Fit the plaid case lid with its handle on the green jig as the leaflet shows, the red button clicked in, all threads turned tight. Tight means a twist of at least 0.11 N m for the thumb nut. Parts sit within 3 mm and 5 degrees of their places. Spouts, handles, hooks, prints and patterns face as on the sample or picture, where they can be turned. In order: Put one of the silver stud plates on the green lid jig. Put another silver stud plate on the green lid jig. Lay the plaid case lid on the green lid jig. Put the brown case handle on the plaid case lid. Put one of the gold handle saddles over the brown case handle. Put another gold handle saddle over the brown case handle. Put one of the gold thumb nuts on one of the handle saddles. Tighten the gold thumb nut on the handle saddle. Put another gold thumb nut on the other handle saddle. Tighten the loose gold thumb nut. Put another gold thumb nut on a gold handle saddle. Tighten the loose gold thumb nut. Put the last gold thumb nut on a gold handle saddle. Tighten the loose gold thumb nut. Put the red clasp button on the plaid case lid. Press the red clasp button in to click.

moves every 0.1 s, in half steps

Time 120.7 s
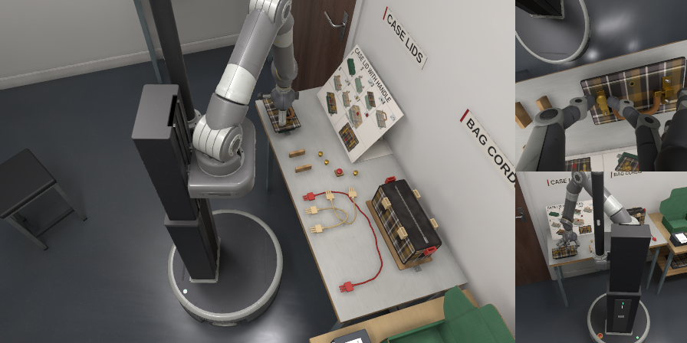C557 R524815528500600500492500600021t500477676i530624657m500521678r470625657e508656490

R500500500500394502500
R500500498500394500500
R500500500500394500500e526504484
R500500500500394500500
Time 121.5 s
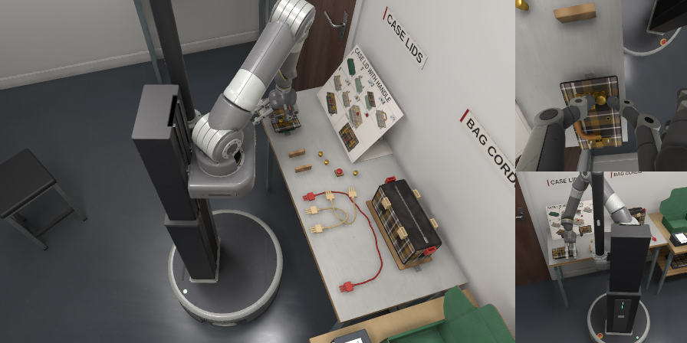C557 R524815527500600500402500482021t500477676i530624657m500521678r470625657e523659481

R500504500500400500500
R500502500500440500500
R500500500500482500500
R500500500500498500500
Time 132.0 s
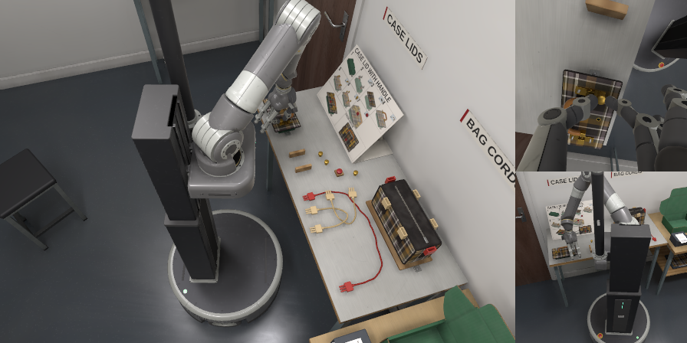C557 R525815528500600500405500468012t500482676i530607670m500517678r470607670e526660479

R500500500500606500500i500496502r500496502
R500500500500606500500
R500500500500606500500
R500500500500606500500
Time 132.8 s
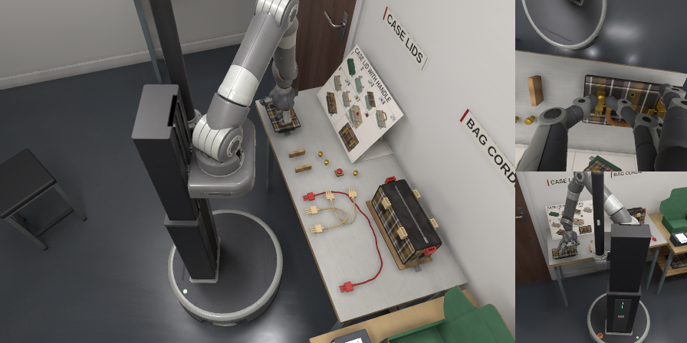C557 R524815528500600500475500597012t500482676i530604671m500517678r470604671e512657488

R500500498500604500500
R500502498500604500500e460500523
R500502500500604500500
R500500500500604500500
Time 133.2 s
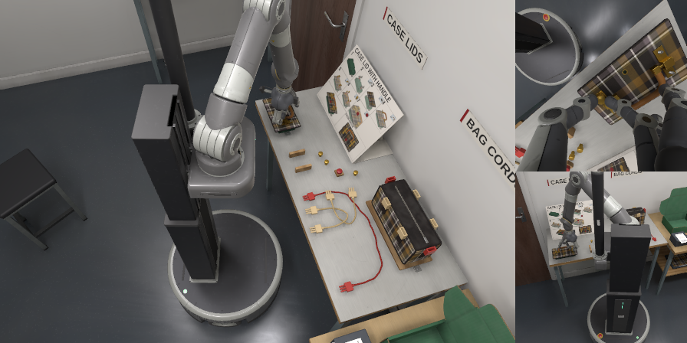C557 R524815528500600500554500584011t500482676i530604671m500516678r470604671e504656492

R500502498500604500500
R500502498500606500500
R498500500500606500500
R498502500500604500500
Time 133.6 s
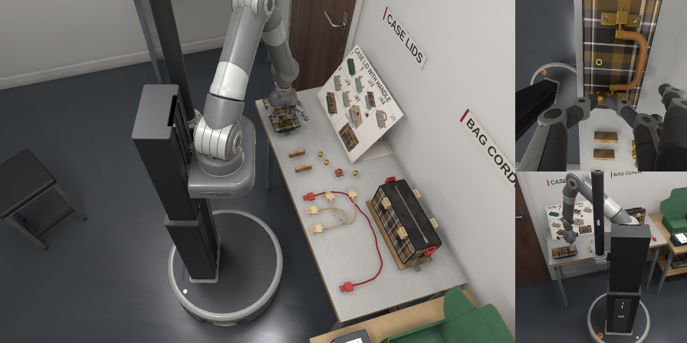C557 R524815528500600501598500518011t500482676i530604671m500516678r470604671e497657496

R500502498500604500500
R500500498500604500500
R500502500500604500500
R498502500498604500500
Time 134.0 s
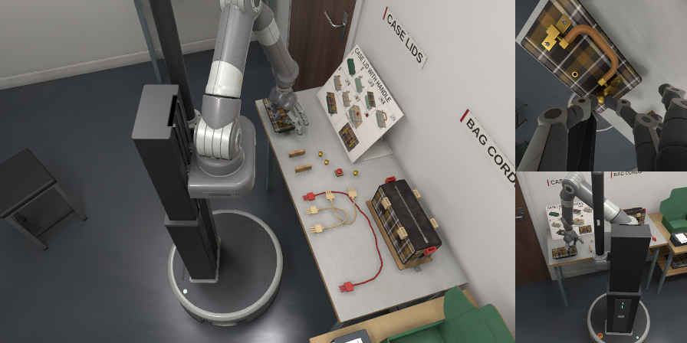C557 R525815528500600501580501440010t500483676i530604671m500515677r470604671e488658501

R498502500498604500500
R500502500500604500500
R500502500500606498500
R498502500500598498500
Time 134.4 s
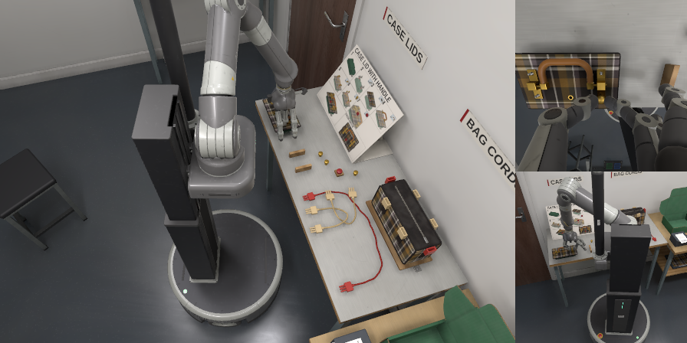C557 R525815528500600500512500401009t500483675i530604671m500515677r470604671e477662505

R498502500500558500500
R500502500500518500500
Rt500504499m500494498
hold
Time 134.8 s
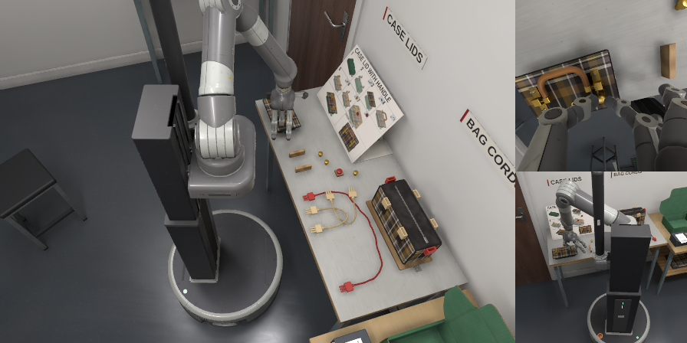C557 R525815528501600500494501400008t500484675i530604671m500515677r470604671e473664507

Rt500502499m500495498
Rt500501500m500498500
Rt500499500m500501500
Rt500497500m500502500
Rt500496500m500503500
Rt500496500m500504500
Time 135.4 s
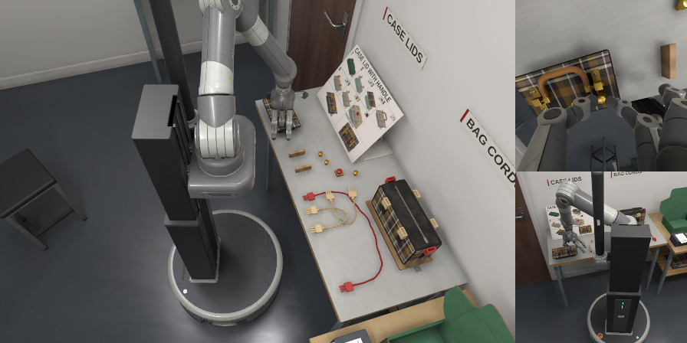C557 R525815528501600500495500400012t500482675i530604671m500517677r470604671e473664507

Rt500497500
hold
R500500498t500498500i500509495r500509495
Rt500498500i500514491r500515491
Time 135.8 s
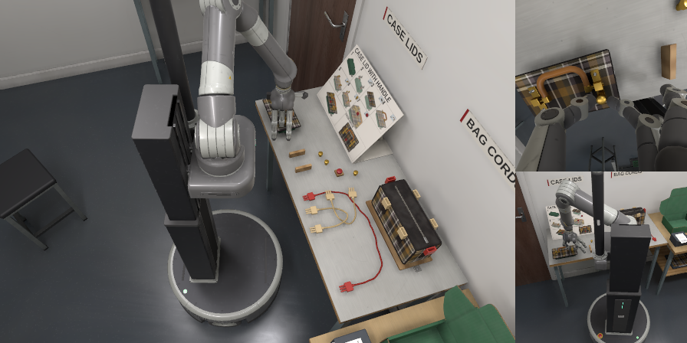C557 R524815528501600500495500400019t500479675i530609669m500520678r470609669e473664507

R500500500500494500500i500515489r500516489
R500504500500464500500i500511491r500511492
R500506500500434500500i500508494r500505495
R500504498500420500500i500504497r500505496
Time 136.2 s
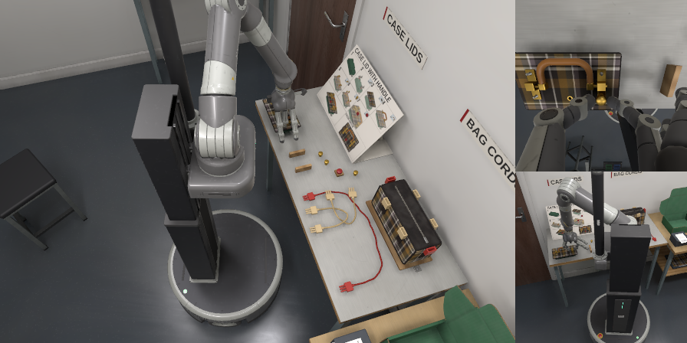C557 R525816528501600500530500404020t500477675i530624658m500520678r470622659e477663506

R500500498500416500500i500502499
R498498500500418502500
R500498500500424502500i500501499
R500500500500454500500
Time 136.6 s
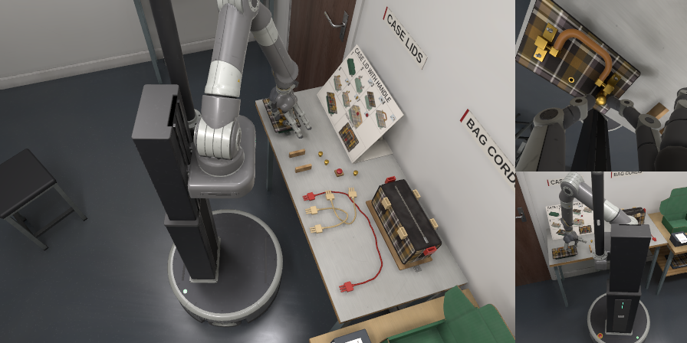C557 R525816528500600501578500437020t500477675i530624657m500520678r470624657e486660502

R500500500500486500500
hold
hold
Rt500503500m500497500
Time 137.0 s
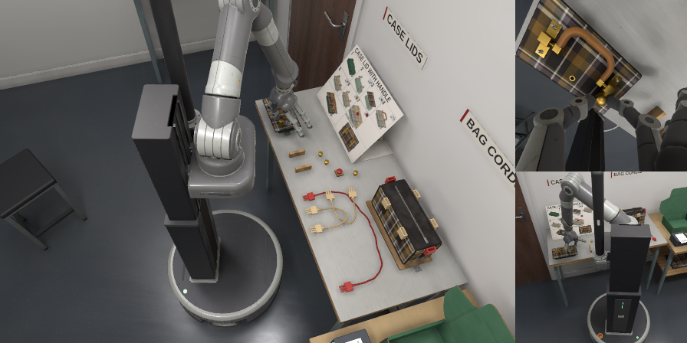C557 R525816528500600500579500439020t500477675i530625657m500520678r470624657e487659502

R498500498500500500500t500504500
Rm500496501
R500500500t500499500m500501500
Rt500504498i500498502m500492497r500498502
Rt500510496i500493506m500483493r500494505
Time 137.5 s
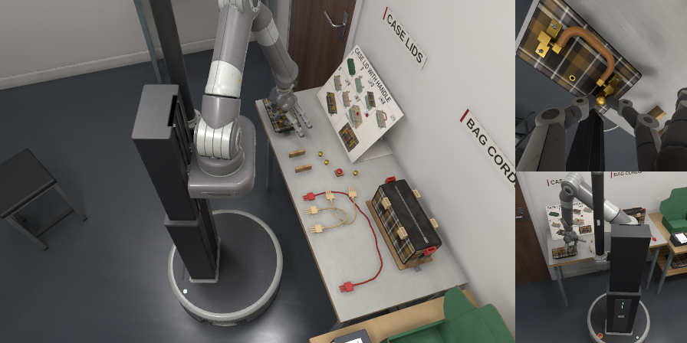C557 R524816528500600500579500439016t500479675i530624657m500518678r470624657e487659502

Rt500514494i500493506m500478490r500493506
Ri500492506r500492506
R500500500500506500500t500514495i500492506m500479491r500492506
R500498500500536500500i500492506r500492506
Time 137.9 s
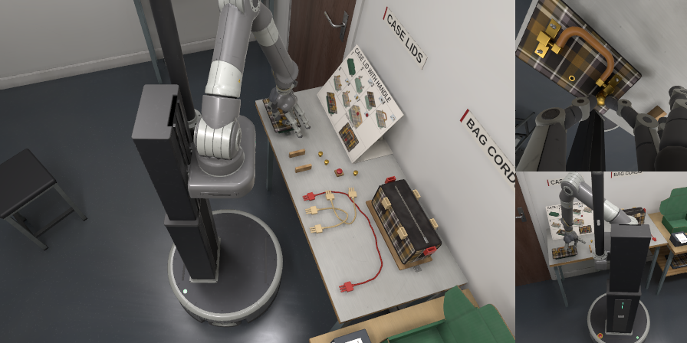C557 R525817527500600500578500438012t500481675i530615665m500516677r470615665e487660502

R500498500500568500500i500492505r500492505e460512517
R500500500500582500500i500492505r500492505
R498500500500584500500i500492505r500492505
R500500500500582500500i500492505r500492505
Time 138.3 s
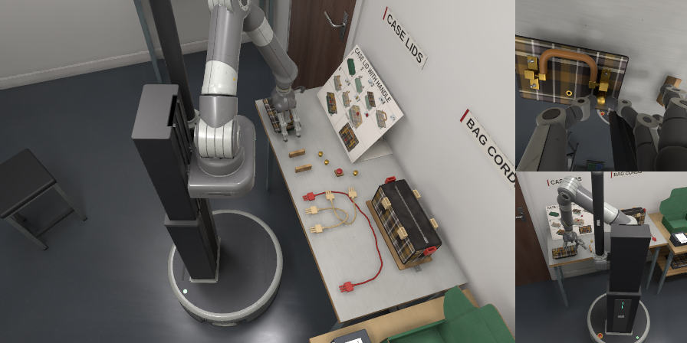C557 R524816528500600501531501405012t500482675i530605671m500517677r470605671e478663506

R500500500500582500500i500493504
R500500500500582498500
R500500500498576498500
R500498500500546500500
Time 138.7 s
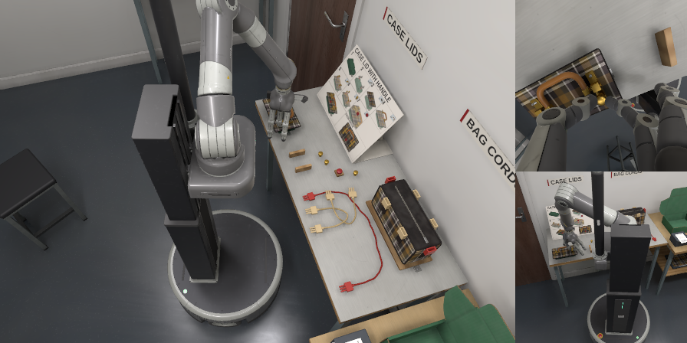C557 R524816528500600500470500405012t500481675i530599675m500517677r470600675e469667509

R500500500500516500500i500498501
hold
hold
Rt500510496m500484493
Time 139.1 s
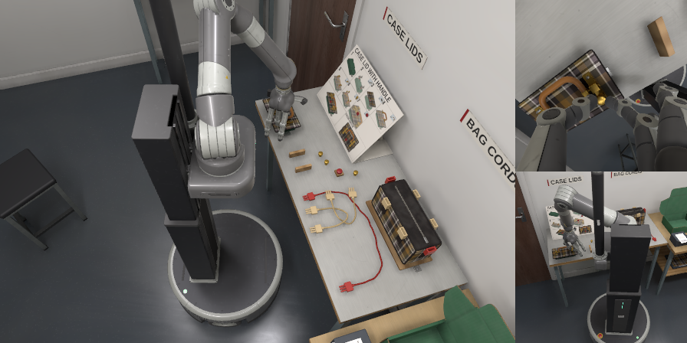C557 R524816528500600500463500407012t500481675i530597676m500517677r470599675e468668509

Rt500503499m500494498
Rt500499500i500501500m500501500
Rt500498500m500502500
hold
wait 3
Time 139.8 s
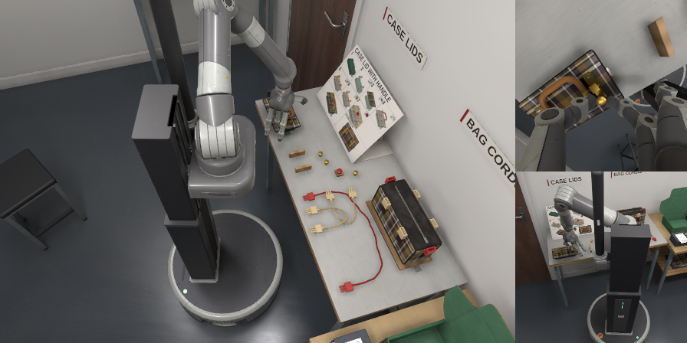C557 R524816528501600500463500407017t500479675i530598676m500520678r470599675e468668509

R500500498500494500500
R500500498500464500500
R500500498500432500500
R500500500500420500500
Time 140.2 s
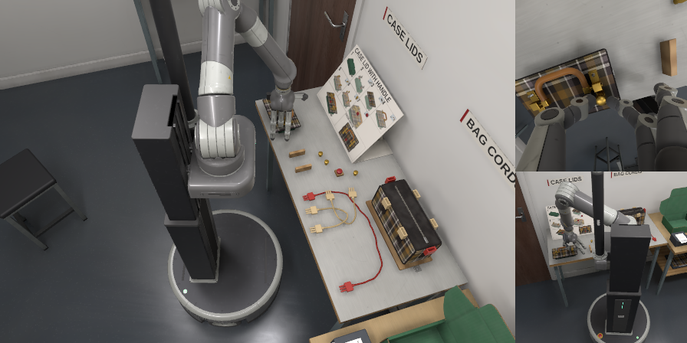C557 R524816527501600500498500400018t500479675i530598676m500519677r470599675e472666508

R500498500500418500500
R500500500500416500500
R500500500500416502500
R500500498500418502500
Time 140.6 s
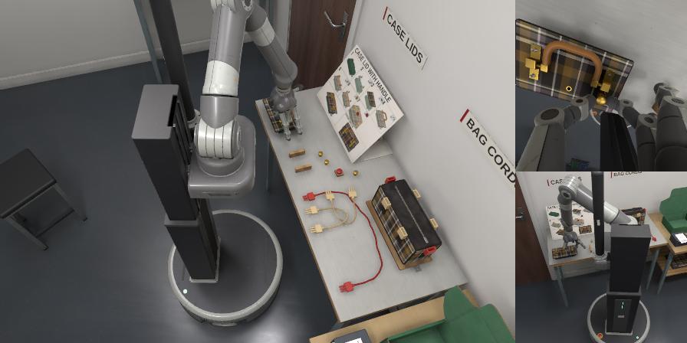C557 R524817528500600500559500419018t500479675i530598676m500519677r470599675e481661504

R500498500500424500500
R500498500500454500500
R500500500500486500500
hold
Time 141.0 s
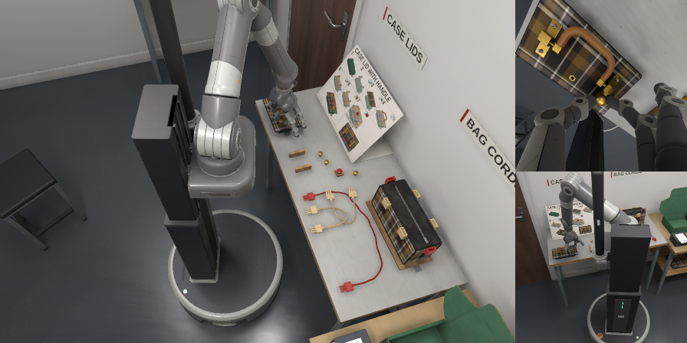C557 R524816528500600500580500439018t500479675i530598676m500520677r470599675e486660502

hold
Rt500503501i500526481m500497501r500525482
Rm500496501
Rt500499500m500499500
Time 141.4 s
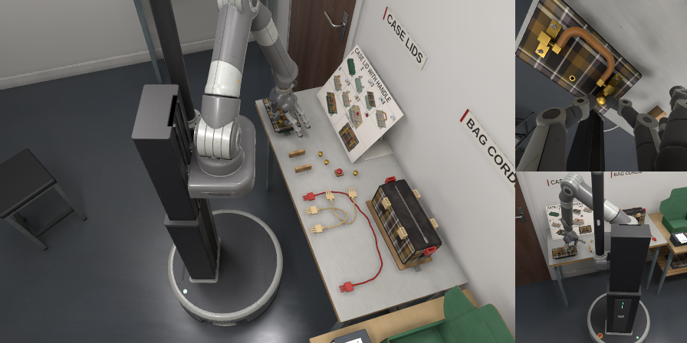C557 R524816528500600500579500439016t500480676i530620661m500519679r470620661e486660502

Rt500504498i500506496m500492497r500505496
Rt500510496i500496504m500484493r500494505
Rt500515494i500492506m500478490
Ri500492506r500492506
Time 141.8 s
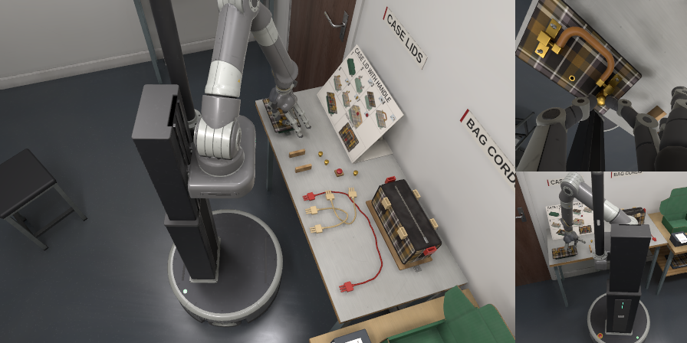C557 R524816528500600500579500439013t500481675i530617663m500517677r470617663e486660502

Rt500515494i500492506m500478490r500492506
R500498500500504500500i500492505r500492505
R500498500500522500500i500492505r500492505
R500498500500542500500i500492505r500492505
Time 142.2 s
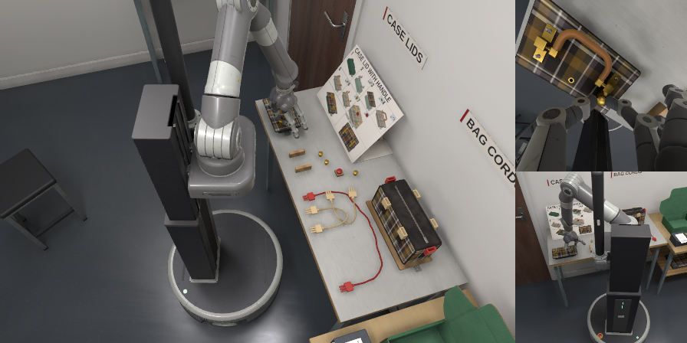C557 R524816528500600500571500430012t500481675i530608669m500517677r470608669e485660502

R500498500500550500500i500492505r500492505
R500500500500548500500i500492505r500492505
R500500500500530500500i500492504r500493504
hold
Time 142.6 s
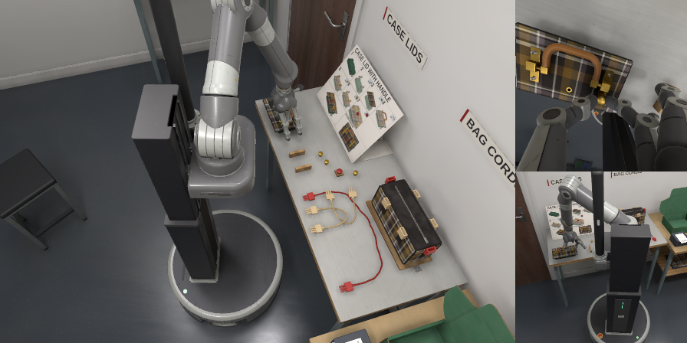C557 R525816528500600500549500413012t500482675i530598675m500517678r470599675e481661504

Ri500496502r500498501
hold
R500498498500504500500
R500498498500522500500e480506506
R500500500500538500500
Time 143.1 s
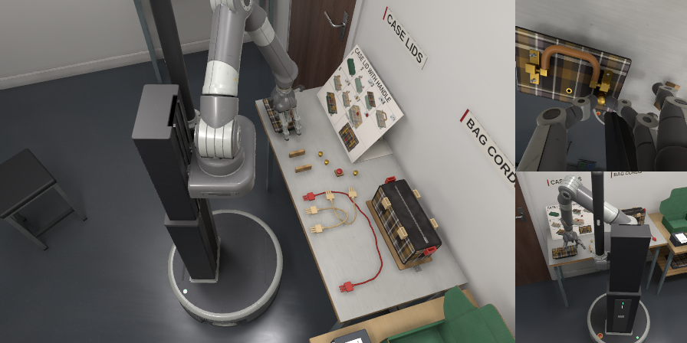C557 R525816528500600500543501410012t500482675i530596676m500517677r470598676e480662505

R498500500500530498500
hold
hold
R500500500500522500500
